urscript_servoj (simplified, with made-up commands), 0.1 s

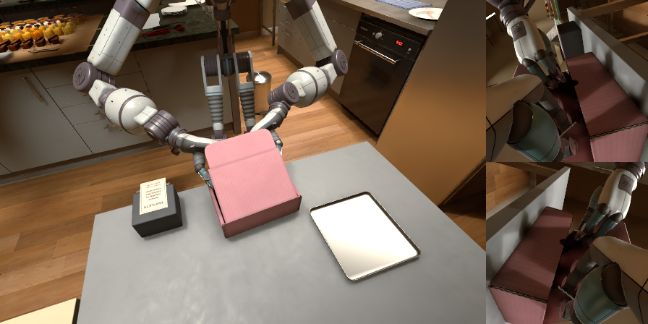R joints 42 47 -46 110 59 -10 -87, 711 -92 108, 94 17 -31, -15 98 11, 0, tips 21 46 152, 30 67 154, 6 68 152. L joints 29 36 -38 121 -10 -29 -31, 670 80 114, 94 16 -31, -20 97 -11, 2, tips 23 -47 152, 30 -69 154, 6 -68 153. Torso joints 497. Base. Camera 1130 -43 610, -69 5 -72, 13 99 -6
right: servoj([0.7277, 0.8169, -0.8021, 1.9251, 1.0353, -0.1820, -1.5134])
right: rq_move(254)
right: set_thumb([0.021, 0.046, 0.152])
right: set_index([0.030, 0.067, 0.154])
right: set_middle([0.006, 0.068, 0.152])
left: servoj([0.5013, 0.6240, -0.6622, 2.1067, -0.1683, -0.5142, -0.5399])
left: rq_move(252)
left: set_thumb([0.023, -0.047, 0.152])
left: set_index([0.030, -0.069, 0.154])
left: set_middle([0.006, -0.068, 0.153])
set_torso([0.497])
set_base([0.000, 0.000, 0.0000])

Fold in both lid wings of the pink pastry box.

right: servoj([0.7321, 0.8227, -0.8434, 1.9047, 1.0400, -0.1061, -1.5553])
right: rq_move(255)
right: set_thumb([0.022, 0.047, 0.152])
right: set_index([0.030, 0.067, 0.153])
left: servoj([0.4627, 0.5986, -0.6414, 2.0861, -0.2431, -0.4510, -0.5489])
left: rq_move(255)
left: set_thumb([0.023, -0.048, 0.152])
left: set_index([0.030, -0.068, 0.153])
left: set_middle([0.006, -0.069, 0.153])
set_base([0.000, 0.000, -0.0001])
